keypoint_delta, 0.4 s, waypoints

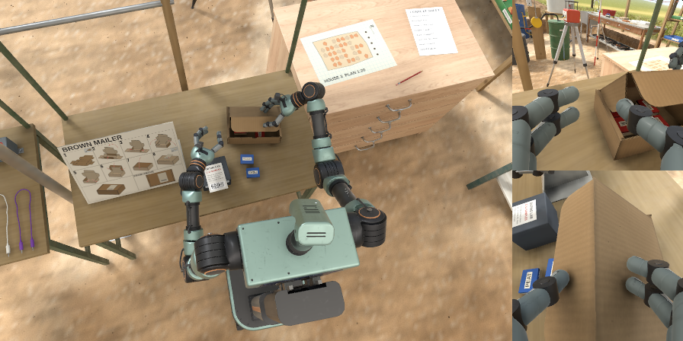R 123 1433 720, -71 69 -13, -5 13 99, 56, tips 0 -37 146, 12 37 146, -12 36 147. L -94 1425 638, 27 23 93, 96 -6 -26, 36, tips 0 27 146, 12 -26 146, -12 -26 147. Base. Camera 1601, 6 95 32, 100 -6 0

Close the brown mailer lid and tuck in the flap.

R502513476497512530499490522t500501500i500500500m500497499 L500500500496500501504500499t500500500i500500500m500500500 B500500500
